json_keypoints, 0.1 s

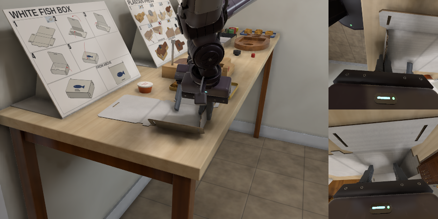R 405 -94 17, 9 65 -76, -99 13 0, 57. L 354 -54 21, -6 -41 -91, 99 -14 0, 2. Base. Camera 337 664 342, 16 -90 -40, -98 -19 2
{"right": {"points": [394.6, -171.1, 108.2, 443.5, -98.8, 17.3, 366.8, -88.6, 17.0]}, "left": {"points": [361.5, -4.3, 129.5, 364.7, -55.5, 20.5, 343.4, -52.5, 20.6]}, "base": [0.0, 0.0, 0.000]}

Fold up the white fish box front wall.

{"right": {"points": [393.1, -169.7, 106.0, 443.7, -99.1, 13.6, 362.0, -88.3, 13.8]}, "left": {"points": [363.1, -4.4, 123.1, 366.2, -55.5, 14.1, 346.1, -52.7, 14.1]}}
